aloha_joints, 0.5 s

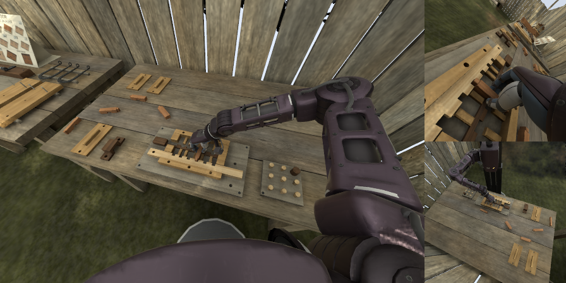R joints 93 31 -118 111 70 -29 18, 434 22 45, 0 -1 -100, 32 95 -1, 12, tips 13 27 104, 20 52 105, 5 52 105, -8 35 47, -18 35 43. Torso joints 648. Base. Camera 124 -7 539, 58 -4 -82, -7 -100 0
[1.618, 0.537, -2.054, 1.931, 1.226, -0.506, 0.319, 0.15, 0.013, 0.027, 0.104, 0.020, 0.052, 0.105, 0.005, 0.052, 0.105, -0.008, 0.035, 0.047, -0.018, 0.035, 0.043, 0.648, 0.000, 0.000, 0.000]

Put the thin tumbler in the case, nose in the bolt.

[1.618, 0.537, -2.054, 1.932, 1.226, -0.506, 0.319, 0.26, 0.013, 0.022, 0.104, 0.020, 0.056, 0.105, 0.005, 0.056, 0.105, -0.008, 0.035, 0.048, -0.018, 0.034, 0.044, 0.648, 0.000, 0.000, 0.000]
